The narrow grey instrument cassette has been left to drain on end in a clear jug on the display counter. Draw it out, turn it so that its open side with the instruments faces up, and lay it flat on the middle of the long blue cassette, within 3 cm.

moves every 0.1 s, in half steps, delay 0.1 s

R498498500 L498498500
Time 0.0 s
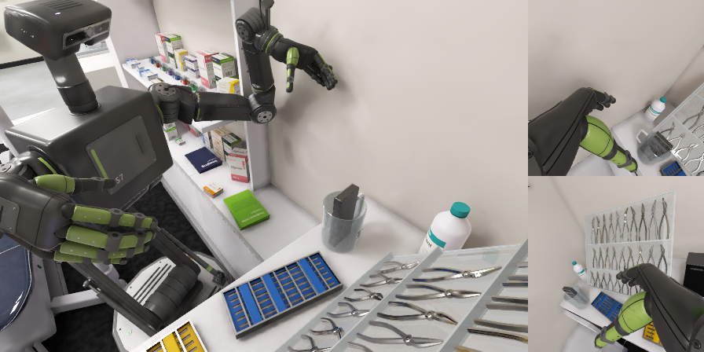C538 R452561317557556560571504429096t515488623i521606624m504606625r487607622l472604602e353579276 L528564422521565427404498471096t515512623i521394624m504394625r487393622l472396602e494604477

hold
Li501500500r500511501l500502501
Li502500500m501500500r500542494l502524507
Li502500500m502500500r502563467l506554496
Lr503550448l507560468
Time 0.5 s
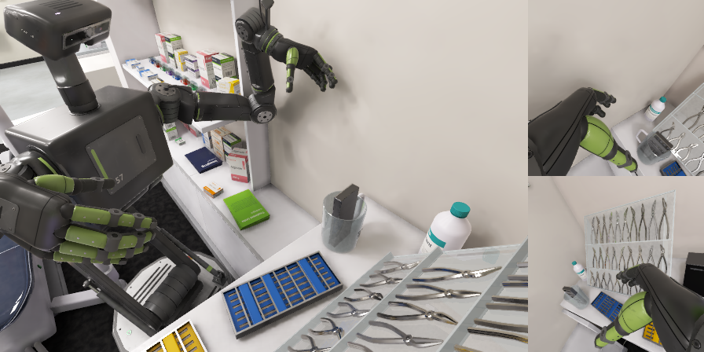C538 R452561317557556560571504429096t515488623i521606624m504606625r487607622l472604602e352579276 L528564422521565427404498471096t515512623i522395624m504394625r487411622l472403606e494604477

Ll505537455
Ll501510465
Ll500500486
Lt500499500i500501500m500501500r500499495l500499495
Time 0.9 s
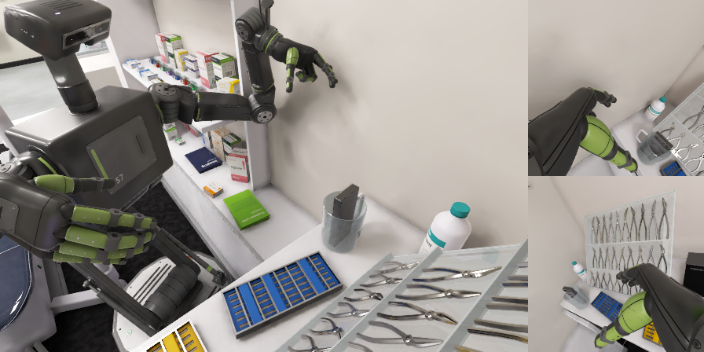C538 R452561317557556560571504429096t515488623i521606624m504606625r487607622l472604602e352579276 L528564422521565427404498471096t515512623i523394624m506394625r490461571l478462564e495604477

L505506491500498498500t500495501i500508501m500505500l500499497e497504506
L513516472498496498500e495506511
L523528447496494497500t500493501m500505500e494506513
L531538426493490495500t500497501m501500500e495502511
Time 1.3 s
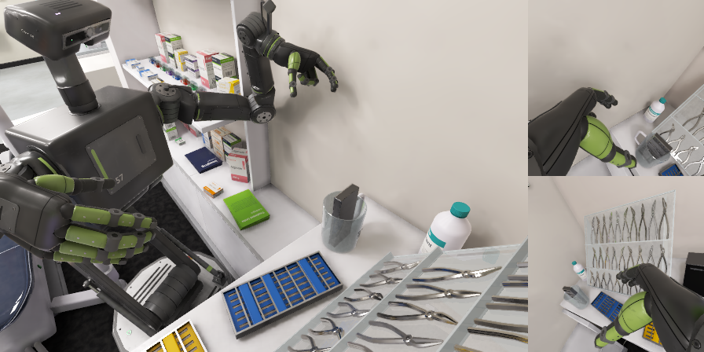C538 R452561317557556560571504429096t515488623i521606624m504606625r487607622l472604602e352579276 L530566418523564427405499469092t515507624i523402625m506398625r490460566l478461560e494604478

L531546411493488493500t500492501i500504500m500503500r500500499l501500499e502508488
L526548406491486493500t500499500i501500500m500501500r499500500l501500500e509520459
L520548403491484495500t500494501i500503501m500504501r500500499l500500499
L514546401494480497500t500502499i500498500m500502500r500500501l500501500
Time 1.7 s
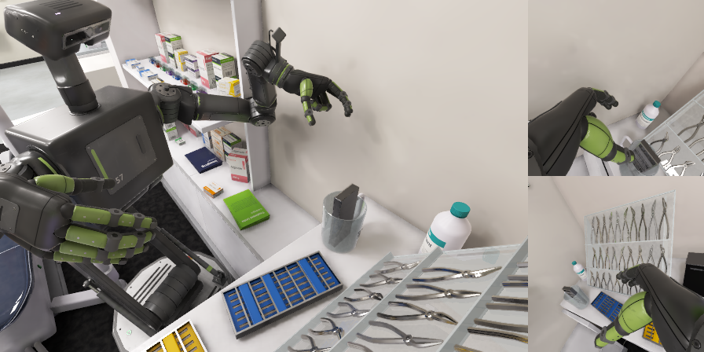C538 R452561317557556560571504429096t515488623i521606624m504606625r487607622l472604602e352579276 L537576399533559426408501460084t515502625i524404625m506401625r490460566l479461559e494606475

L503544399496476499500
L493542398498470502500
R498498502 L487534415502472504500t500502500
L486524441504478503500
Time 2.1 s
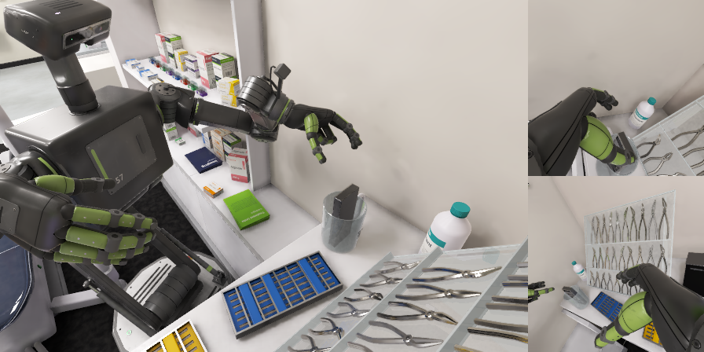C538 R452561317557556560571504429096t515488623i521606624m504606625r487607622l472604602e352579276 L539586378546558433417500444085t515503624i523403625m506403625r490460567l479461559e497610454

L490514471502486502500
L495504493
L498500502500498500500
hold
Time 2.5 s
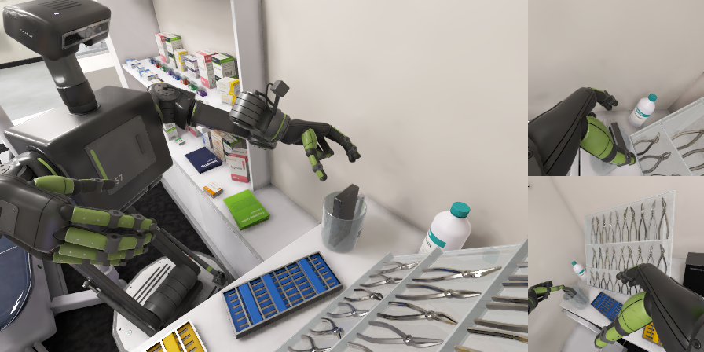C538 R452561317557556560571504429096t515488623i521606624m504606625r487607622l472604602e353579276 L538589372551560438423500437086t515504624i523403625m506403625r490460567l479461559e497610443

L500498502
L499510504e501500510
L497530508
L499546508500498500500
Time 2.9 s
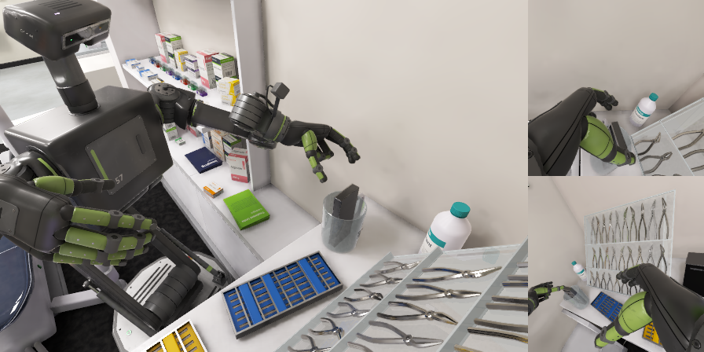C538 R452561317557556560571504429096t515488623i521606624m504606625r487607622l472604602e352579276 L538591372551560439423500436086t515504624i523403625m506403625r490460567l479461559e497610443

L504554503
L511556495500498500500
L516554486
L514544484
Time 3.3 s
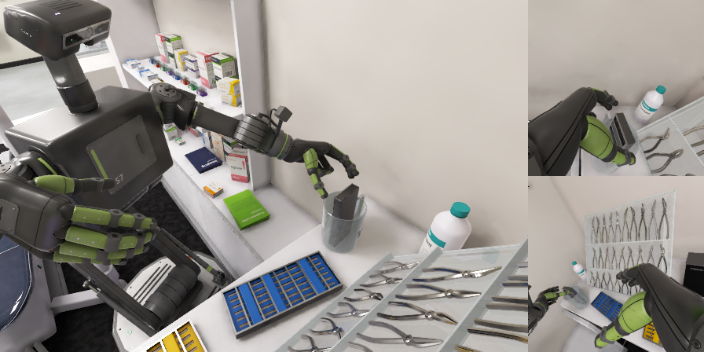C538 R452561317557556560571504429096t515488623i521606624m504606625r487607622l472604602e353579276 L539603371552560439424500435086t515504625i523403625m506403625r490460567l479461559e495616446

L509528491
L504514498
hold
L500498502
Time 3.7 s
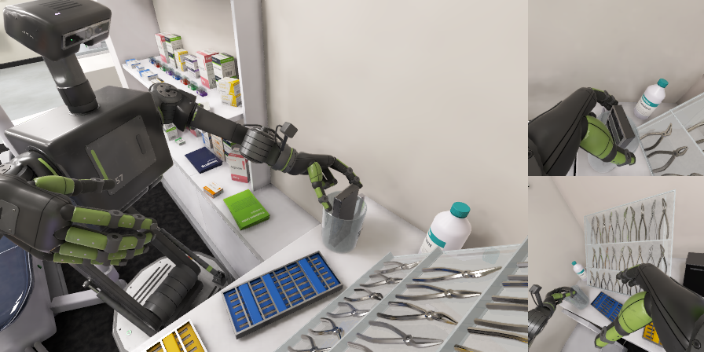C538 R452561317557556560571504429096t515488623i521606624m504606625r487607622l472604602e353579276 L541609369552560439424500435086t515504625i523403625m506403625r490460567l479461559e493620446

Lt500493500i500507500m500507500
Lt500488500i500512500m500512500
Lt500489500i500512500m500512500
Lt500490500i500499500m500512500
Lt500499500i501500500
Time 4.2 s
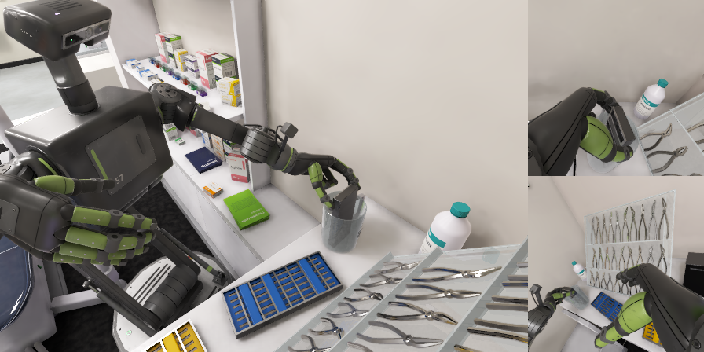C538 R452561317557556560571504429096t515488623i521606624m504606625r487607622l472604602e353579276 L542609369552560439424500435065t515494625i523413625m506413625r490460567l479461559e493620446

Lt501484499i500509500m500507499r500500498l500499499
Lt502466495i499519499m500514497r500500497l501500498
Lt503454489i498522497m500520494r500500497l501500497
Lt503456489r500500497l501499497
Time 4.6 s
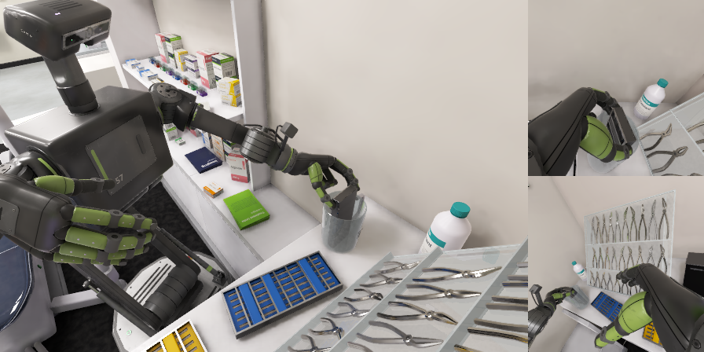C538 R452561317557556560571504429096t515488623i521606624m504606625r487607622l472604602e353579276 L542609369552560439424500435061t515492625i524416626m506416626r490460565l479461558e493620446

Lt504455487i498524496m499523493r500500497l501499497
Lm499523494r500500497
Lr500500497l500500498
hold
Lr500499497l500500498
hold
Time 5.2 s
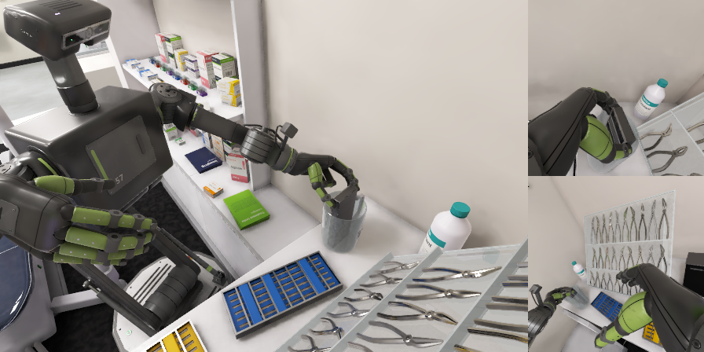C538 R452561317557556560571504429096t515488623i521606624m504606625r487607622l472604602e353579276 L542609369552560439424500435060t515491624i524416626m506416625r490460558l479460553e493620446

L499496506
Lr500499498l500499499
hold
L499496504
Lr499498499l500499499
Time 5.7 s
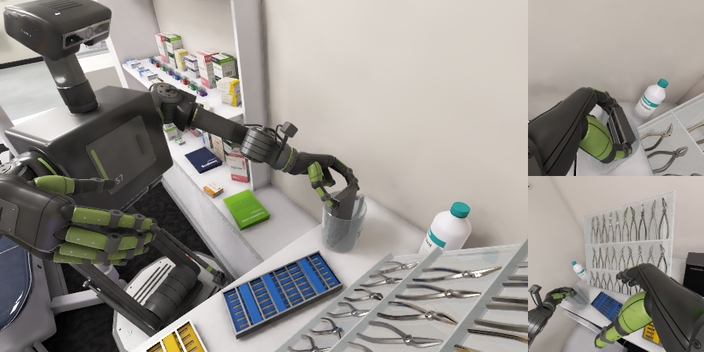C538 R452561317557556560571504429096t515488623i521606624m504606625r487607622l472604602e353579276 L541609369552560439424500435060t515491624i524416626m506416625r490459556l479459552e493620446

hold
L498486502e506488499
L498468502
L500440502502504500500
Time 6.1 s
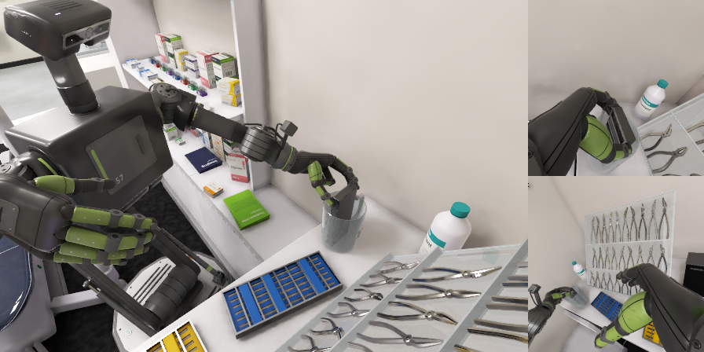C538 R452561317557556560571504429096t515488623i521606624m504606625r487607622l472604602e353579276 L541607369552560439424500435060t515491624i523416626m506416625r490457556l478458551e493619446

L502412500504512503500
L506392497504520503500e525432487
L509390495507528505500
L511400493511532505500
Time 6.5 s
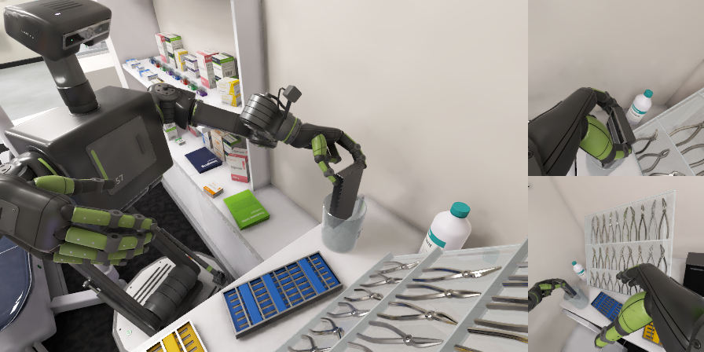C538 R452561317557556560571504429096t515488623i521606624m504606625r487607622l472604602e353579276 L542589368544563436417500444060t515491624i523416626m506416625r490457556l478458551e497609443

L507414491512534502500
L503436492516532496500
L499460492521528491500
L495476493525524487500
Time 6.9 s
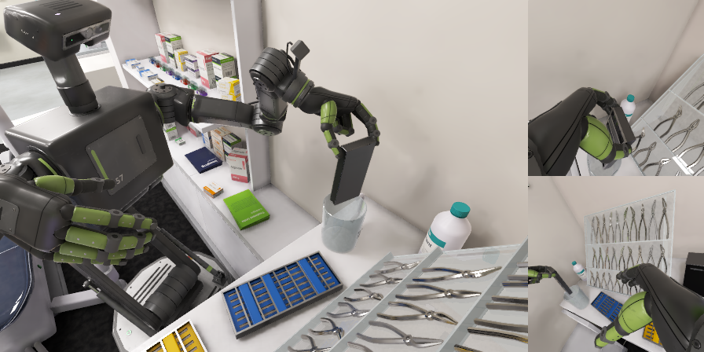C538 R452561317557556560571504429096t515488623i521606624m504606625r487607622l472604602e353579276 L543573366528571435406505465060t515491624i523416626m506416625r490457556l478458551e500596442

L491480489526524485500
L486484488526524485500
L484484486527524487500
L482486482527522487500
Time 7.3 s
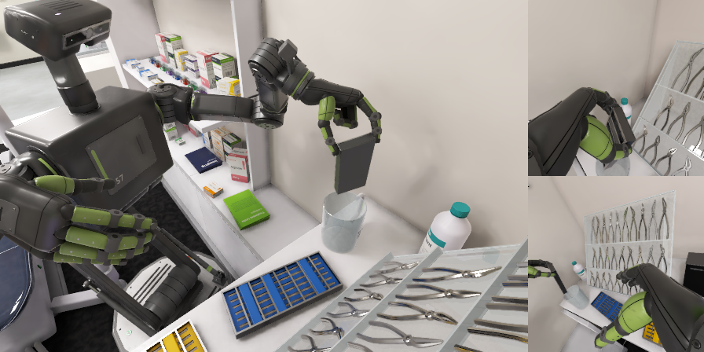C538 R452561317557556560571504429096t515488623i521606624m504606625r487607622l472604602e353579276 L541570363525580445403520485060t515491624i523416625m506416625r490457556l478458551e501590441

L477488481527522487500e501470494
Re498498500 L473490479525524487500
L471492479525524487500
L468492474526524485500
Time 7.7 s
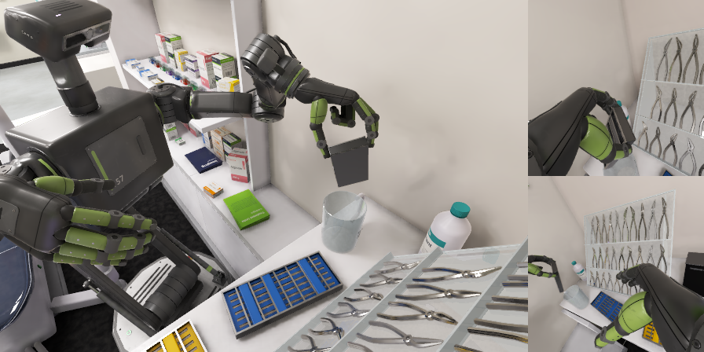C538 R452561317557556560571504429096t515488623i521606624m504606625r487607622l472604602e353579276 L536568359524587457405530507060t515491624i523416625m506416625r490457556l478458551e501584440

L466500472529522486500t503455488
L462498471527522487500
L460502471527524487500
L458506471527524487500
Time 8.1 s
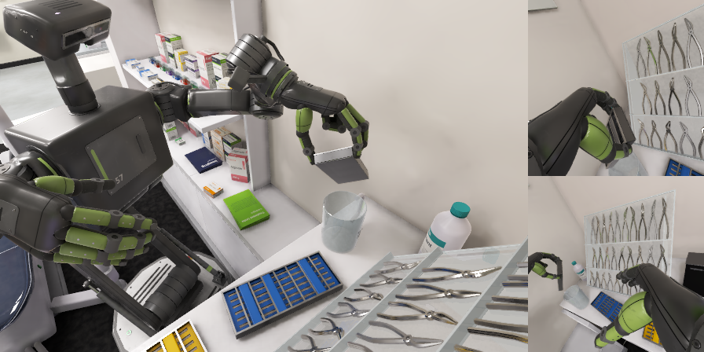C538 R452561317557556560571504429096t515488623i521606624m504606625r487607622l472604602e352579276 L530569353527591469410535526060t515491624i523416625m506416625r490457556l478458551e500580435

L456508469527522487500
L454512468527522487500
L452516468529524486500
L450520468529524486500e489470477
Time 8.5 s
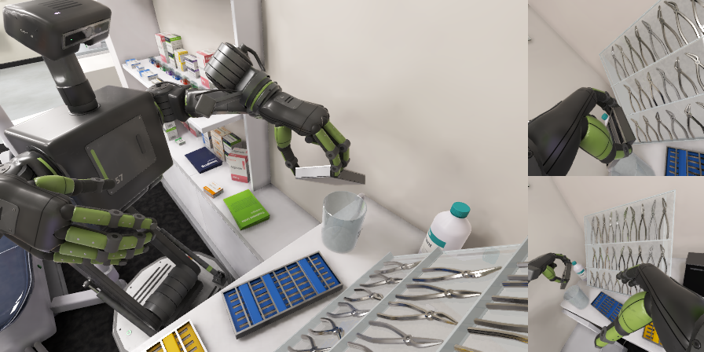C538 R452561317557556560571504429096t515488623i521606624m504606625r487607622l472604602e352579276 L521572346532593483420536548060t515491624i523416625m506416625r490457556l478458551e498577430

L448524468527522487500e490468481
L448530468527522487500
L446534469529524488500
L448540470529522488500
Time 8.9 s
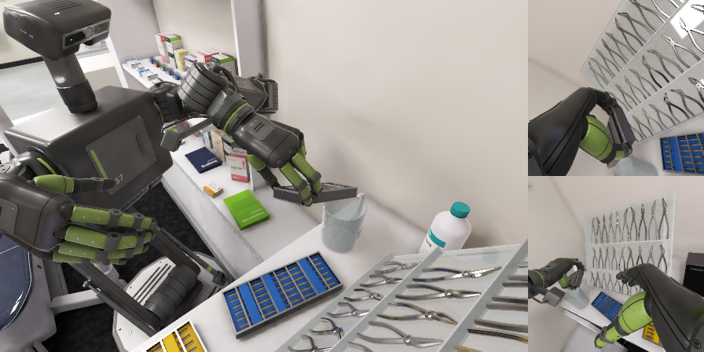C538 R452561317557556560571504429096t515488623i521606624m504606625r487607622l472604602e353579276 L511577339539592496433531568060t515491624i523416625m506416625r490457556l478458551e496572424

L448544472527522489500
L446552473527524489500
L447560477529524488500
L449566480529522488500t502455488i499523497
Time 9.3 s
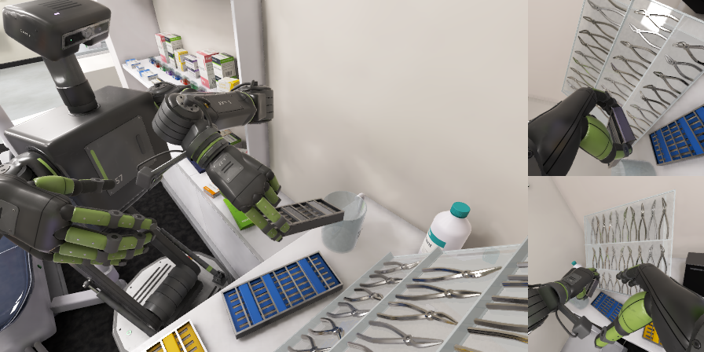C538 R452561317557556560571504429096t515488623i521606624m504606625r487607622l472604602e353579276 L499590332548587509451518585060t515491624i524416625m506416625r490457556l478458551e493573416

L452574484529522490500e484514468
L460574487525520491500e487498479
L471560494519516494500e488484483
L484538498512510497500e493484493
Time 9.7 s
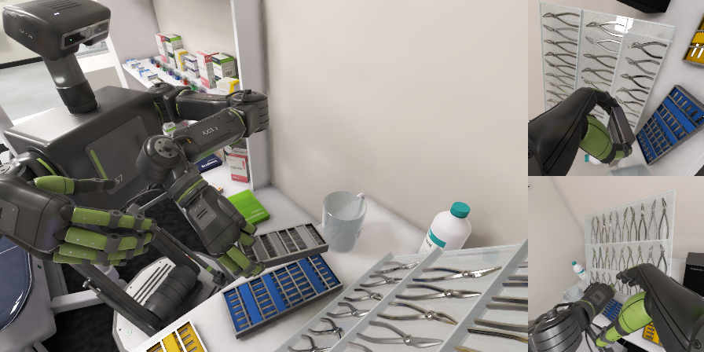C538 R452561317557556560571504429096t515488623i521606624m504606625r487607622l472604602e353579276 L490605328556581518465503594060t515491624i524416626m506416626r490457556l478458551e490575410

L492514501
hold
L499496504500500500500
hold
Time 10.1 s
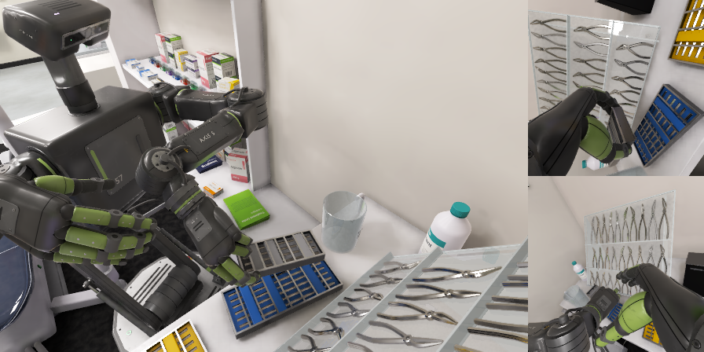C538 R452561317557556560571504429096t515488623i521606624m504606625r487607622l472604602e353579276 L489609328557580519468500595060t515491624i524416626m506416626r490457556l478458551e489573409

L500508502
L500530500
L500554500
L500568500
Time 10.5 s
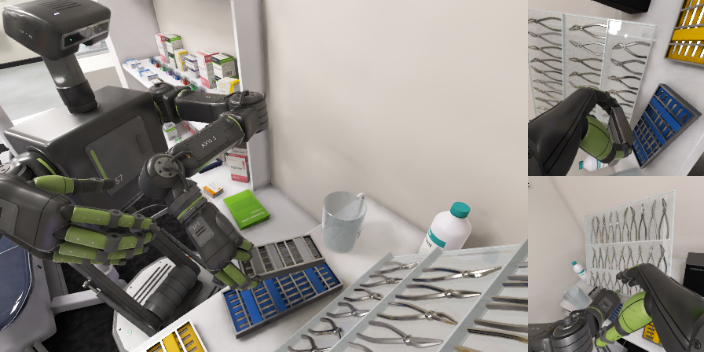C538 R452561317557556560571504429096t515488623i521606624m504606625r487607622l472604602e353579276 L489612328557580519468500595060t515491624i524416626m506416626r490457556l478458551e489575409

L500568502
L498562502
L498548502
L498534502
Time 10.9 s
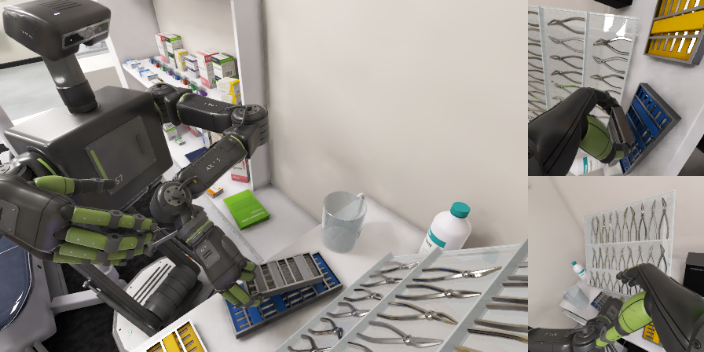C538 R452561317557556560571504429096t515488623i521606624m504606625r487607622l472604602e353579276 L489629328557580520468499595060t515491624i524416626m506416626r490457556l478458551e490583409

L498524502e498524498
L498524502e498532500
L500518502e498526500
L500512502
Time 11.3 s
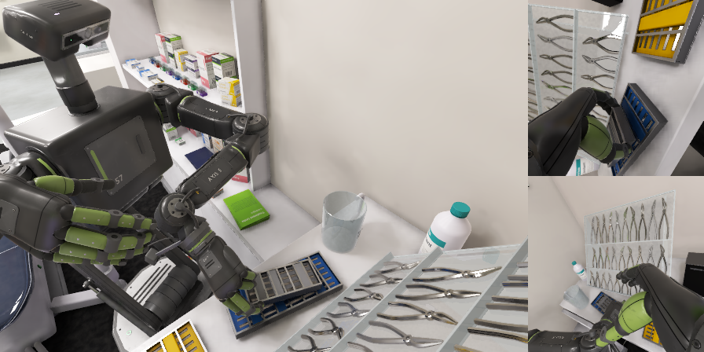C538 R452561317557556560571504429096t515488623i521606624m504606625r487607622l472604602e353579276 L489635328557580519468499595060t515491624i524416626m506416626r490457556l478458551e489589409

L498506502
Lt504456489i498522497
hold
hold
L501498504
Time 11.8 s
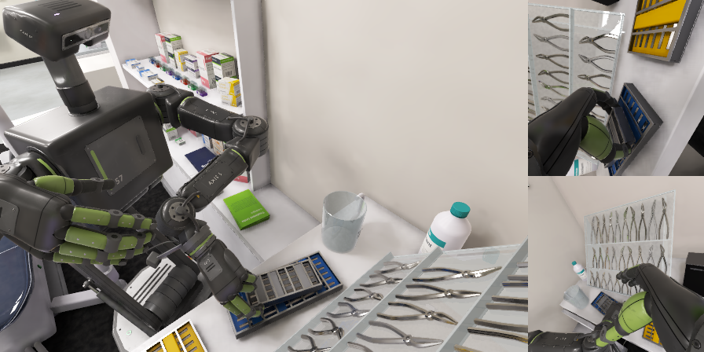C538 R452561317557556560571504429096t515488623i521606624m504606625r487607622l472604602e353579276 L489637328557580520468499595060t515491624i524416626m506416625r490457556l478458551e489591409

L501504504
L500508502
L498496502
Lt504455488i498523497
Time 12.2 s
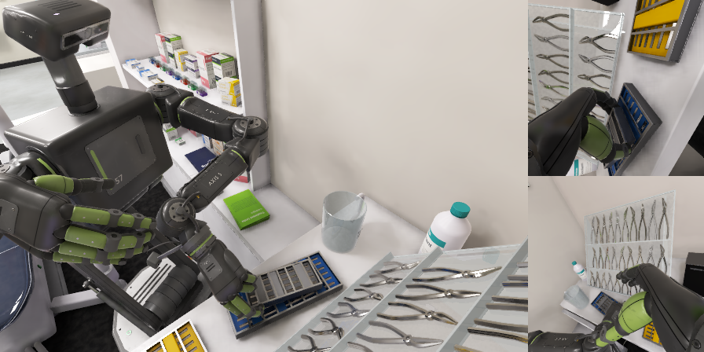C538 R452561317557556560571504429096t515488623i521606624m504606625r487607622l472604602e353579276 L489637328557580519468500595060t515491624i524416625m506416625r490457556l478458551e489592409

hold
hold
hold
hold
L500498502t503463493i499519498m500519496
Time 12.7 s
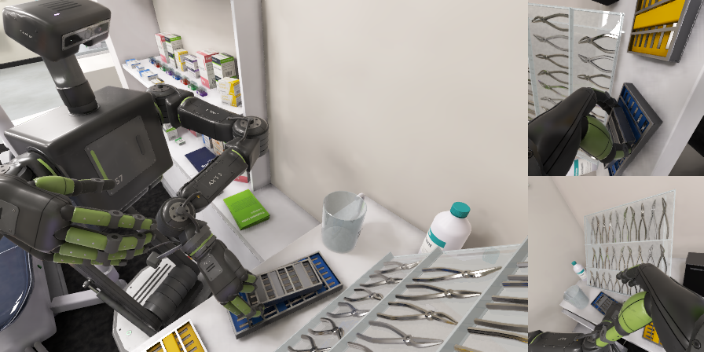C538 R452561317557556560571504429096t515488623i521606624m504606625r487607622l472604602e353579276 L489637328557580520468499595060t515491624i524416626m506416625r490457556l478458551e489592409

Lt501486499i500507500m500507499
Lt500501500i500499500m500499500
L499496504t500502500i500497500m500497500
Lt500504500i500495500m500495500
Lt500515499i500484500m500485500r500501502l500501501
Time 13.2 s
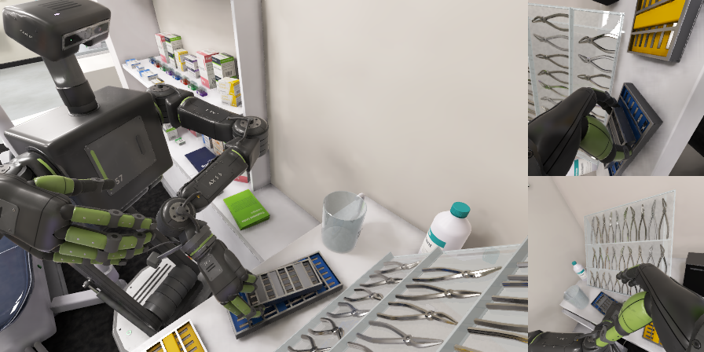C538 R452561317557556560571504429096t515488623i521606624m504606625r487607622l472604602e353579276 L489637328557580520468499595065t515494624i524414626m506414626r490457556l478458551e489592409

L500498502t500513500i500487500r500502506l501502506
Lt500507499i500496499m500494499r500501504l500501504
Lt500499500r500501503l500501503
Lt500497500m500502500r500502504l501502503
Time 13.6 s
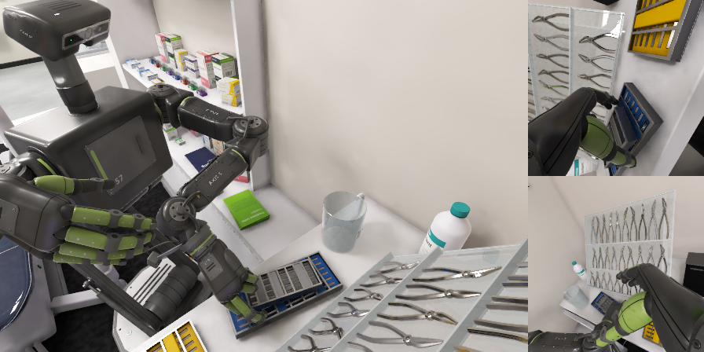C538 R452561317557556560571504429096t515488623i521606624m504606625r487607622l472604602e353579276 L489637328557580520468500595092t515507624i524400626m506401626r490459560l478460554e489592409

L498496502l501501503
hold
L498494502r500500502l500500501
L498482502l500500501
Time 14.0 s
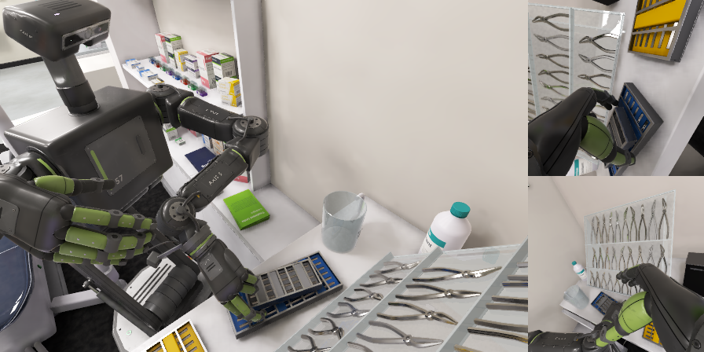C538 R452561317557556560571504429096t515488623i521606624m504606625r487607622l472604602e353579276 L489637328557580520468500595086t515504624i524403625m506402625r490461564l479462558e489592409

L496466502r500499501l500500501
L490436499r500499501
L481410496
L475406495e490438485
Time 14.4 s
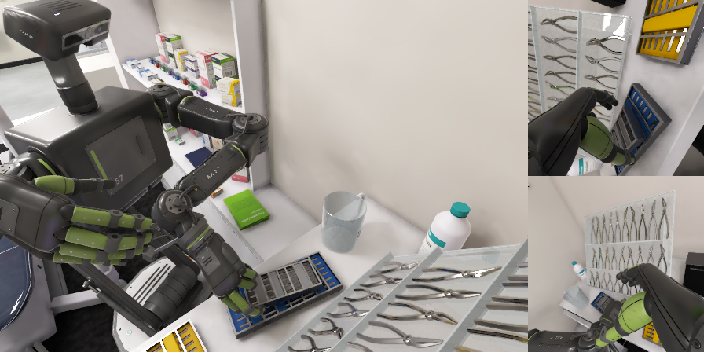C538 R452561317557556560571504429096t515488623i521606624m504606625r487607622l472604602e353579276 L488630328557580520468500595086t515504624i524403625m506403625r490460566l478461559e489588408

L473424495e486430484
L481454496e489450489
hold
hold
